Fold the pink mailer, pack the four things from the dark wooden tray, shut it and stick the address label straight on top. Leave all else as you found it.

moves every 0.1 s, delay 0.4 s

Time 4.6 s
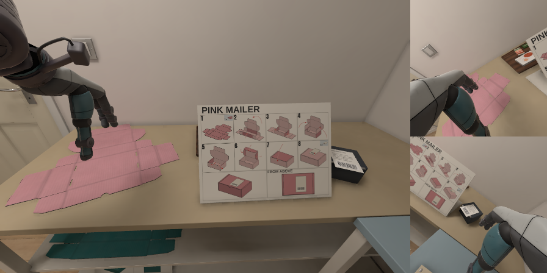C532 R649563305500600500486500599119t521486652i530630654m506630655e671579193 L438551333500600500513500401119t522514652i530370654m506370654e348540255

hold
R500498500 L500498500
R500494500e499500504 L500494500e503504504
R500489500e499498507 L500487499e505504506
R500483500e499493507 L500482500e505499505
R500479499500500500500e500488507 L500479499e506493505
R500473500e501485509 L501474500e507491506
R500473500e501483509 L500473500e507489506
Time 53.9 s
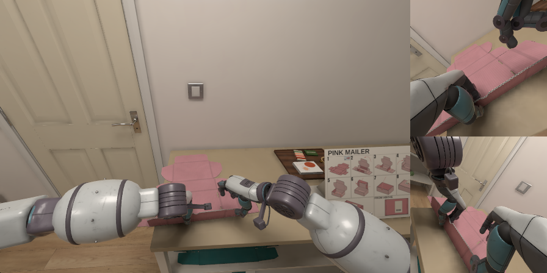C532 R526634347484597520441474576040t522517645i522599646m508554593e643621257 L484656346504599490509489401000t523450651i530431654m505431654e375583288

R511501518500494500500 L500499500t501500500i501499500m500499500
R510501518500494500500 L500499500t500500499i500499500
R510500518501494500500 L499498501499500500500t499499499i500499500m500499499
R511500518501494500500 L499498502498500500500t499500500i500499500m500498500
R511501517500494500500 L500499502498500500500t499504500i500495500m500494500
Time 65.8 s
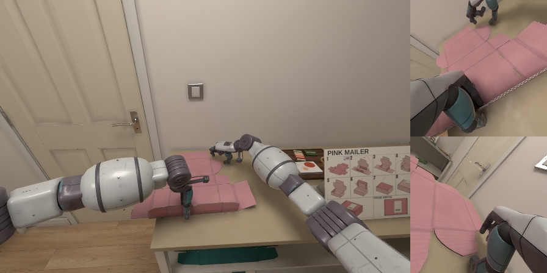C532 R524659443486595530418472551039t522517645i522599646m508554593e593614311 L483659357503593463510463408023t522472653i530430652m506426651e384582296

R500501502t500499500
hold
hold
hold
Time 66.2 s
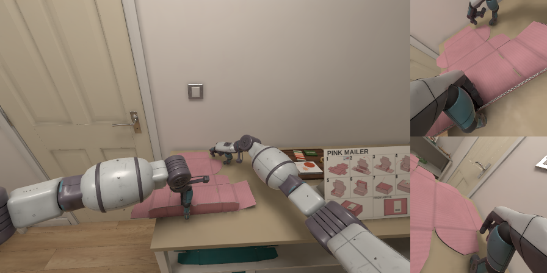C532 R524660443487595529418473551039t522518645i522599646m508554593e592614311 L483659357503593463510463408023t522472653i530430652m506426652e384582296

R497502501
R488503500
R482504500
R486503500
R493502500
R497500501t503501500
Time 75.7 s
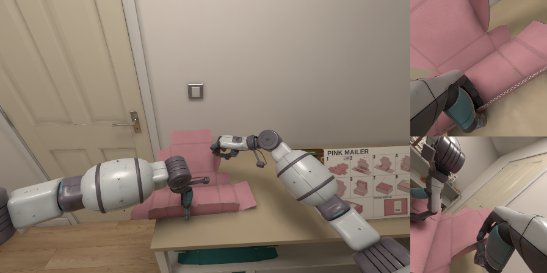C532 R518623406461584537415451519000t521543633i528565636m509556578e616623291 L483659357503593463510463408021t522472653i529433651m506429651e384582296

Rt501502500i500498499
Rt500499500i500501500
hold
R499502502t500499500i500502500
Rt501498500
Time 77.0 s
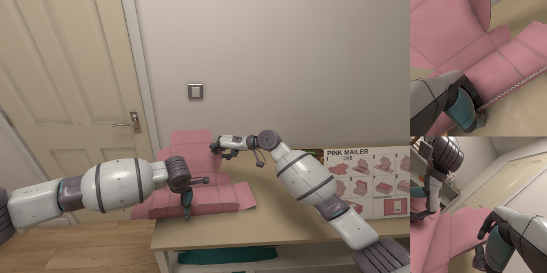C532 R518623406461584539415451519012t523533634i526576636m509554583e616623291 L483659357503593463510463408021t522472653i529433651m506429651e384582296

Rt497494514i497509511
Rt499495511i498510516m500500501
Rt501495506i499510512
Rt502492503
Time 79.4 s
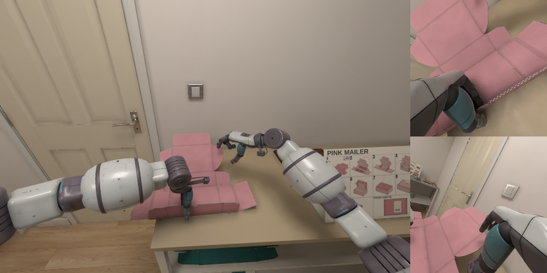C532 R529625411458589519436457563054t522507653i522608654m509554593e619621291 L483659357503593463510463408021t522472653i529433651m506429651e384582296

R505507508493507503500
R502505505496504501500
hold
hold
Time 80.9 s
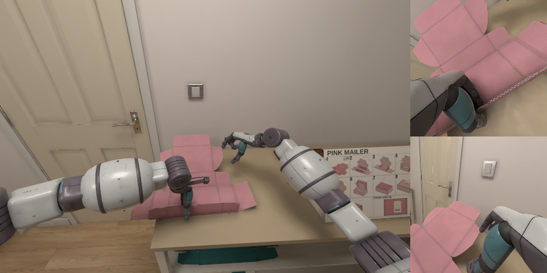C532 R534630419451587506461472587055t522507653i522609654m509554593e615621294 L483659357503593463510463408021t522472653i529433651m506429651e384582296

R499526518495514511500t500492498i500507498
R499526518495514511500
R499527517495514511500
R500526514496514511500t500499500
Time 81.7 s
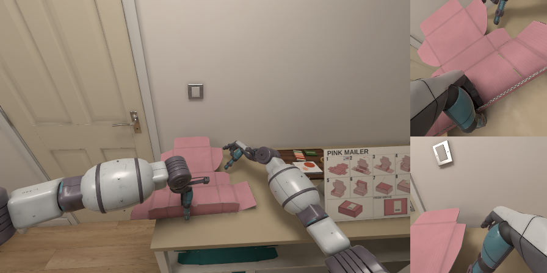C532 R532649434429568517505481598084t522486652i521627654m509554593e600633291 L483659357503593463510463408021t522472653i529433651m506429651e384582296

R502500474500508505500
R498486475
R491478479
R483480482
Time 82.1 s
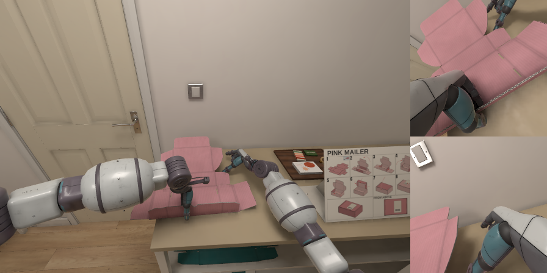C532 R534656428424558531527485595083t522487652i521627654m509554593e594646274 L483659357503593463510463408021t522472653i529433651m506429651e383582296

R473485487
R467492492
R464501498t503498499
R465509504t503498499
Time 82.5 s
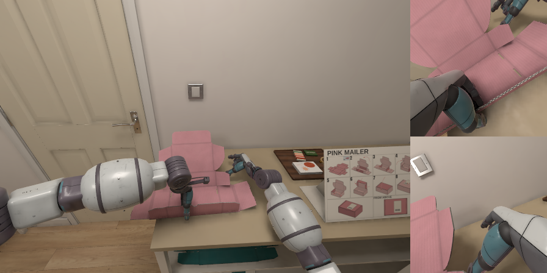C532 R533651419424555535533486593083t521487652i521627654m509554593e593651267 L483659357503593463510463408021t522472653i529433651m506429651e384582296

R472512507t503498499
R482512508500500500500
R491509505t502499500
R499504500
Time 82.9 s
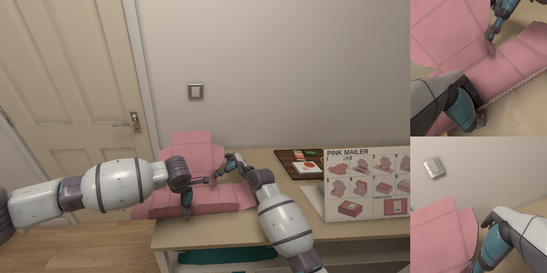C532 R521647414424556534532486594083t520487652i521627654m509554593e585654265 L483659357503593463510463408021t522472653i529433651m506429651e384582296

R513494486
R528487472t499501500
R536483464
R536482462t498501500
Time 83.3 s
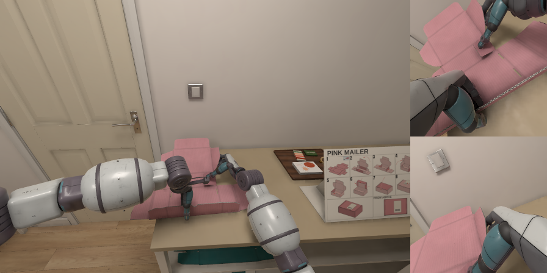C532 R513650416424555534532486594085t523485651i521627654m509554593e579655267 L483659357503593463510463408020t522472653i529433651m506429651e384582296

R531484460499499497500
R526486457499499493500t499500501
R522487454499499490500
R519490451498499489500e532495467
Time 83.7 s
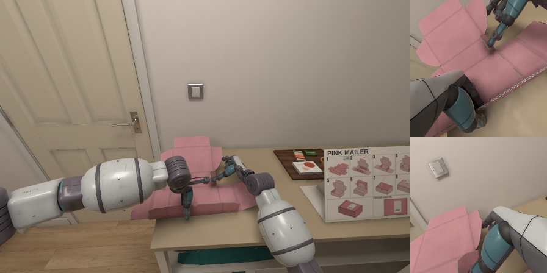C532 R522645406424555535533486593085t523486651i521627654m509554593e587656258 L483659357503593463510463408020t522472653i529433651m506429651e384582296

R512497449498499492500e525497462
R504505451498499495500e515500458
R500517471e507501468
R500525493e502501482
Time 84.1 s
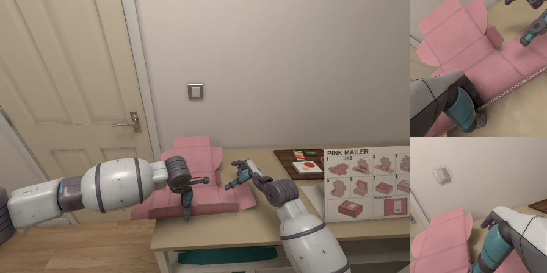C532 R535638384431563534531483594085t521486652i521627654m509554593e603656240 L483659357503593463510463408020t522472653i529433651m506429651e384582296

R501531505e500501490
R501529508e499501494
R501518517500500500500e499500508
R500507527
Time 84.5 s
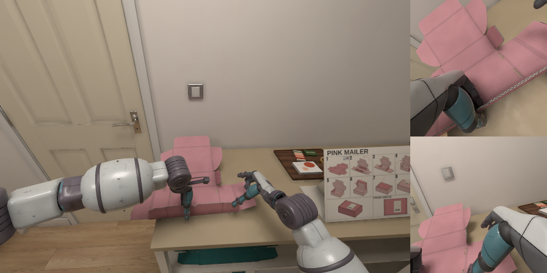C532 R538640368435568534530482594085t521486652i521627654m509554593e606656228 L483659357503593463510463408021t522472653i529432651m506428651e384582296

R495501532
R489500530
R482500526t500503501 Lt500499500
R476500520
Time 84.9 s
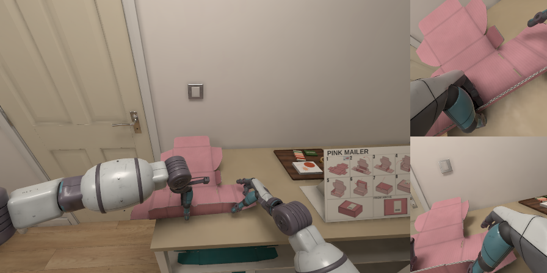C532 R538650371435568533529482594084t521486652i521627654m509554593e606656227 L483659357503593463510463408021t522472653i529433651m506429651e384582296

R471501512
R469501504t501503501
R469502495t502502501
R473502489
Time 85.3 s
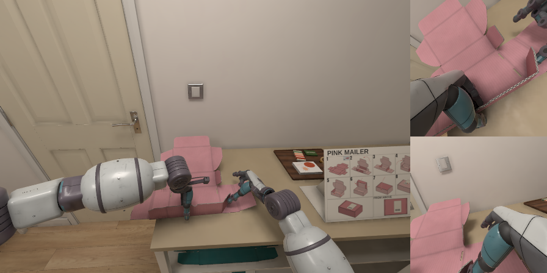C532 R534650383435568533529482594086t521484651i521627654m509554593e601657239 L483659357503593463510463408020t522471653i529433651m506429651e384582296

R480502487t502500500
R487502489t502499500
R493502494
R501501500t501498499
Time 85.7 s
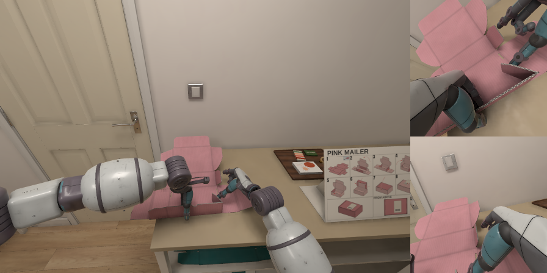C532 R520650383435568533529482594082t521488652i521627654m509554593e588660241 L483659357503593463510463408020t522472653i529433651m506429651e384582296

R521498507
R542494512t500498499
R553492515
R554494516499500502500t499499500e546482506
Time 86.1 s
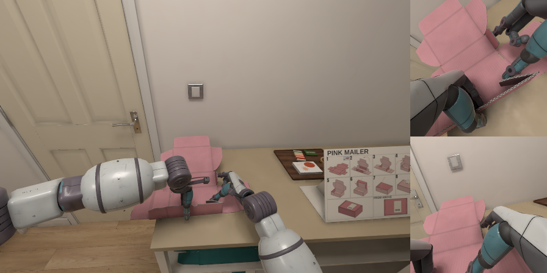C532 R515650379435568533529482594082t522488653i521627654m509554593e586662238 L483659357503593463510463408021t522472653i529433651m506429651e384582296

R553499517499499505500e546480504
R553503518500498507500t499500500
R553506519500498508500
R553508519499499509500
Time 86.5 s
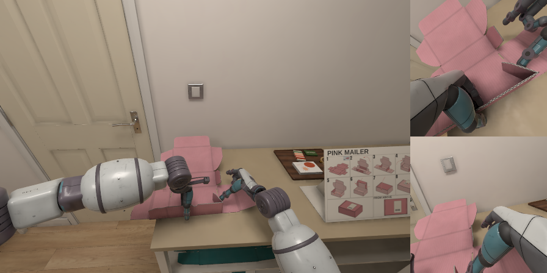C532 R530647383435568533529482594084t523486652i521627654m509554593e597658240 L483659357503593463510463408021t522472653i529433651m506429651e384582296

R550514520499499509500
R543520520500499508500
R526525516
R509526510
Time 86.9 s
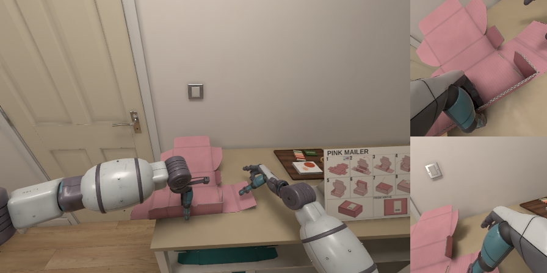C532 R552647390428562531528485595084t522487652i521627654m509554593e615649242 L483659357503593463510463408021t522472653i529433651m506429651e384582296

R499517505
R498507503
R499502502
hold
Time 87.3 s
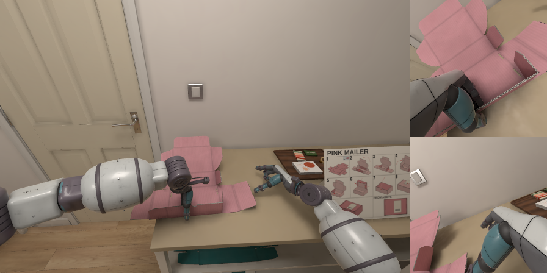C532 R569653397422555529528489595084t521486652i521627654m509554593e626642244 L483659357503593463510463408020t522472653i529433651m506429651e383582296

hold
hold
hold
R500502502
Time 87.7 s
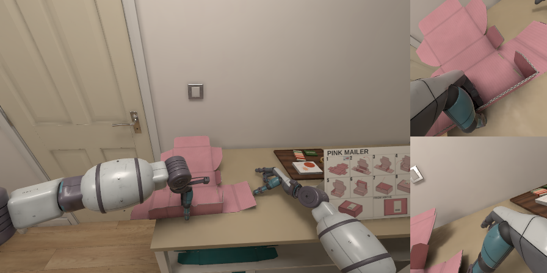C532 R569657398422555530528489595084t521486652i521627654m509554593e625642245 L483659357503593463510463408020t522472653i529433651m506429651e384582296

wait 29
Ri501502499m500500501
Ri503503499m499502516
Ri506503500m498519543
Ri507505499m497556556
Rm498570542
Ri503503499m499555517
Rm500526502
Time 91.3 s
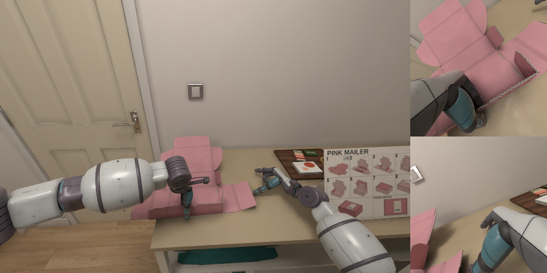C532 R569657398422555530528489595084t521486652i525625654m507557613e625643245 L483659357503593463510463408020t522472653i529433651m506429651e384582296

Rm500509499
hold
R497502501
R488503501
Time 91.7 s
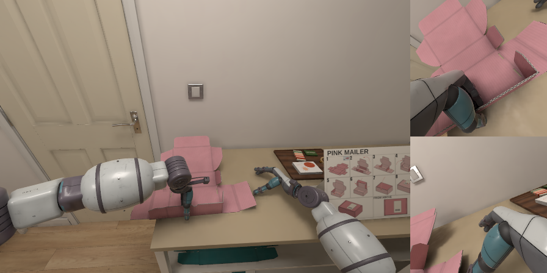C532 R569657398422555530528489595119t521486652i530627654m505625655e625643245 L483659357503593463510463408020t522472653i529433651m506429651e384582296

R477505500499499500500
R466505499
R462503499500500500500
R465500499
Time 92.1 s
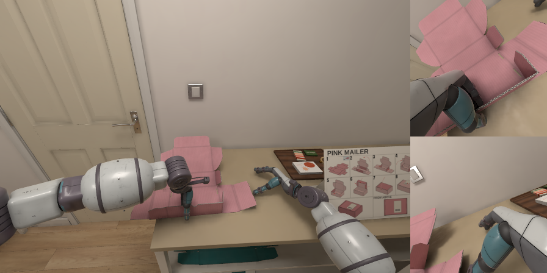C532 R568657398422555530528489595119t521486652i530626655m505630654e624643245 L483659357503593463510463408020t522472653i529433651m506429651e384582296

R472496500500499500500
R478489506501495501500
R480482513502490502500
R480478517502487503500
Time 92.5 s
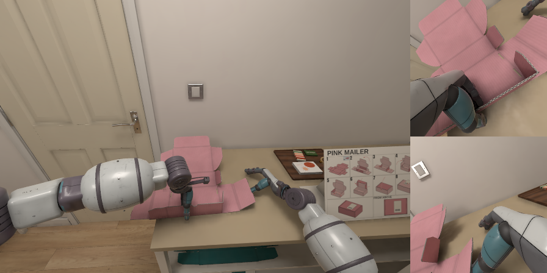C532 R554658397422555529528489595119t521486652i530626655m505630654e618647245 L483659357503593463510463408020t522472653i529433651m506429651e384582296

R478480516501486503500t503501501
R476483515499486503500t504501501
R477487515497487503500t505502501
R482495514491489503500t504503501
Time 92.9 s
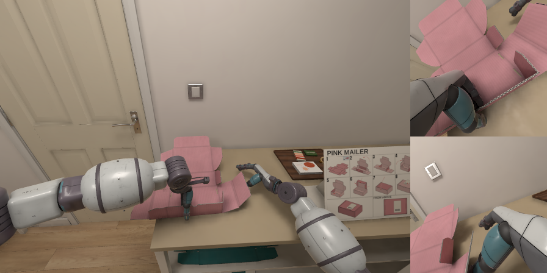C532 R545652399418553522518487597119t519485651i530626655m505630654e615647251 L483659357503593463510463408022t522473653i529433651m506429651e384582296

R487504512485492503500t504503501
R489508511482494502500
R489509510481494502500
R489508510482494501500
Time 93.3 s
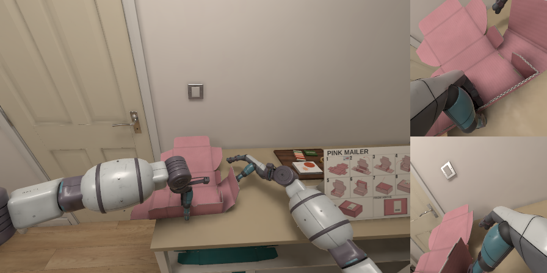C532 R535645404413549504498490599119t521485651i530626655m505630654e616640266 L483659357503593463510463408021t522472653i529433651m506429651e384582296

R488508509482494501500t501502500
R488508508482494501500
R487508507483493502500
R482504504484492503500t500502500 L499514498
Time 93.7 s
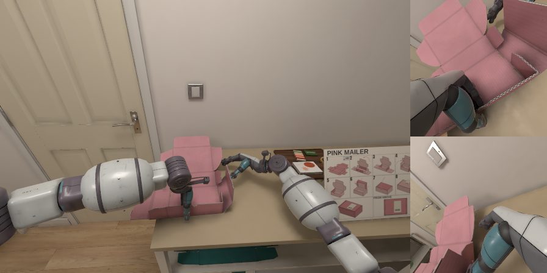C532 R530647406412544482488515598119t523486652i530626655m505630654e612635279 L483659357503593463510463408021t522472653i529433651m506429651e384582296

R476500500486493504500t500503500
R478495495489499502500t501504501
R483493488493505500500t501503501
R492494478500506499500
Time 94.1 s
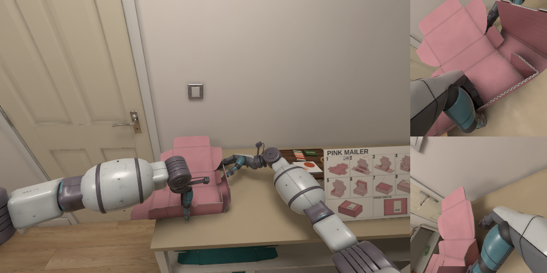C532 R525649408414534463477539589119t523487651i530626655m505630654e605629292 L483659357503593463510463408021t522472653i529433651m506429651e384582296

R499496470505504499500
R502498466507502499500i500504499
R502497466507501499500i500505498
R502498466507501499500t499500500
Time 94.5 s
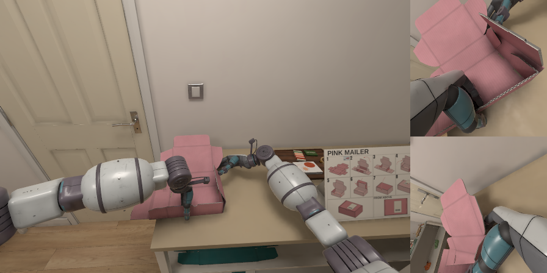C532 R517646402412527460477549584117t523491652i530627655m505630654e603630292 L483660357503593463510463408021t522472653i529433651m506429650e384582296

R501499469506503500500t499501500
R497503479506508501500t499500500
R494505490506512502500m500498501
R493505496509511501500i500498501m500496501
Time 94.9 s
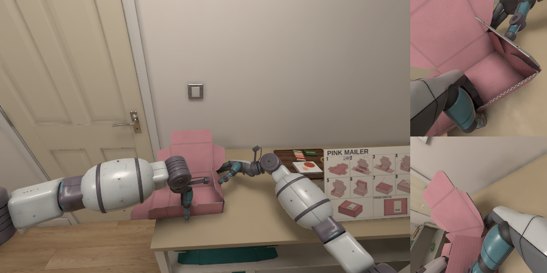C532 R518644389412532465480541589119t523491652i530632653m505630654e611634281 L483659357503593463510463408021t522472653i529433651m506429650e384582296

R494503499513508500500t499500499
R496500500516505500500i500497501m500495501
R498498501517503500500t498502500i500497501m500496501
R499497501517503501500
